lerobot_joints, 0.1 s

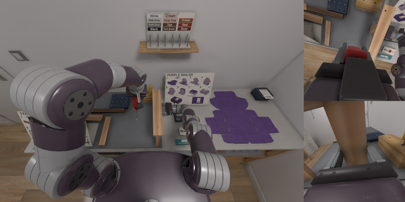R joints 10 113 10 13 -97 -97 -136, 531 -53 122, 1 100 -1, 100 -1 0, 70. L joints -25 0 22 107 -20 40 42, 423 73 409, 30 10 -95, 4 -99 -10, 46. Torso joints 848. Base. Head -1 53. Camera 19 -3 915, 60 -1 -80, -2 -100 0
{"right_j1.pos": 10.5, "right_j2.pos": 113.0, "right_j3.pos": 10.0, "right_j4.pos": 12.6, "right_j5.pos": -97.4, "right_j6.pos": -96.8, "right_j7.pos": -136.3, "right_grip.pos": 74, "left_j1.pos": -25.4, "left_j2.pos": -0.1, "left_j3.pos": 21.9, "left_j4.pos": 106.9, "left_j5.pos": -20.4, "left_j6.pos": 39.6, "left_j7.pos": 41.5, "left_grip.pos": 49, "t1.pos": 847.6, "forward.pos": 0.0, "left.pos": 0.0, "turn_left.pos": 0.0, "pan.pos": -1.3, "tilt.pos": 53.0}

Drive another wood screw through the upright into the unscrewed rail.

{"right_j1.pos": 10.5, "right_j2.pos": 112.7, "right_j3.pos": 10.2, "right_j4.pos": 12.7, "right_j5.pos": -97.4, "right_j6.pos": -96.8, "right_j7.pos": -136.1, "right_grip.pos": 63, "left_j1.pos": -33.6, "left_j2.pos": -6.2, "left_j3.pos": 21.5, "left_j4.pos": 110.5, "left_j5.pos": -22.3, "left_j6.pos": 41.1, "left_j7.pos": 46.6, "left_grip.pos": 38, "t1.pos": 847.9, "forward.pos": 0.1, "left.pos": 0.0, "turn_left.pos": 0.0, "pan.pos": -1.2, "tilt.pos": 53.0}
